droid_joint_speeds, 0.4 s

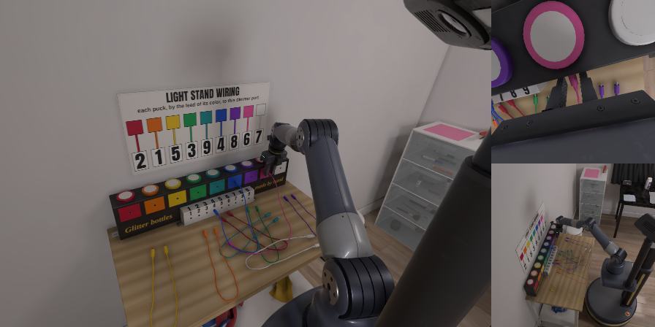R joints 24 63 41 6 65 -27, 681 -256 120, 21 1 -98, 1 -100 -1, 23. Torso joints 445. Base. Camera -84 386 712, 73 -49 -49, -53 -85 5

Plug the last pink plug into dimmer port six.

[-0.06, -0.32, 0.40, 0.00, -0.08, 0.02, 0.74, 0.000, -0.001, 0.000, -0.001]
